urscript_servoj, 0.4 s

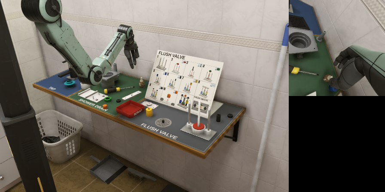R joints -25 23 96 10 -86 -31, 618 296 169, 9 -13 -99, 58 81 -6, 44, tips 20 24 149, 31 88 150, 8 88 150, -14 48 80. Torso joints 776. Base. Camera -185 -1135 802, 46 75 -47, 84 -55 -6
servoj([-0.4353, 0.4036, 1.6819, 0.1733, -1.5050, -0.5335])
rq_move(157)
set_thumb([0.020, 0.024, 0.149])
set_index([0.031, 0.088, 0.150])
set_middle([0.008, 0.088, 0.150])
set_ring([-0.014, 0.048, 0.080])
set_torso([0.776])
set_base([0.000, 0.000, 0.0000])

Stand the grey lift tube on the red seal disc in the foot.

servoj([-0.5863, 0.4976, 1.4856, 0.1320, -1.3570, -0.4963])
rq_move(158)
set_thumb([0.020, 0.025, 0.149])
set_middle([0.008, 0.088, 0.149])
set_base([0.000, 0.000, 0.0001])
